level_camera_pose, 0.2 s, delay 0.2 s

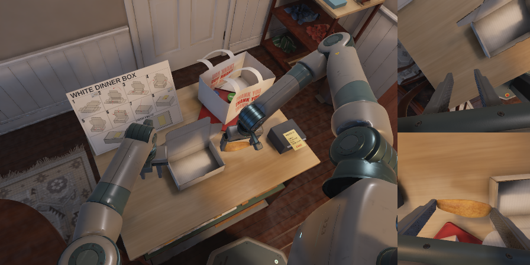R 199 1007 536, -3 99 12, -97 0 -23, 118. L -128 899 357, 0 100 0, 99 0 10, 46. Base. Camera 1106, 3 86 51, 100 -4 0
R550752384497599512403500477118 L468725339500600500599500510046 B500500500

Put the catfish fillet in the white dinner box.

R526752371492598516410500456112
